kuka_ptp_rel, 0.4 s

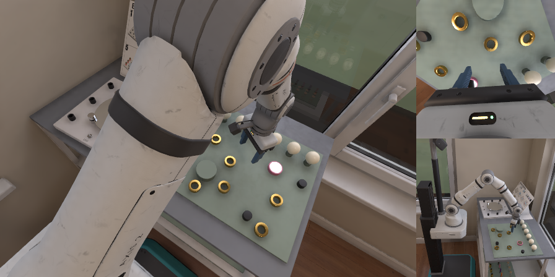R joints 6 39 101 2 40 24, 598 -55 98, -2 2 -100, 52 85 1, 66. Torso joints 480. Base. Camera 205 -106 671, 50 26 -82, 56 -82 8

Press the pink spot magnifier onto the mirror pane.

PTP_REL {A1 7.11, A2 6.49, A3 -10.40, A4 -0.49, A5 3.46, A6 -8.06}
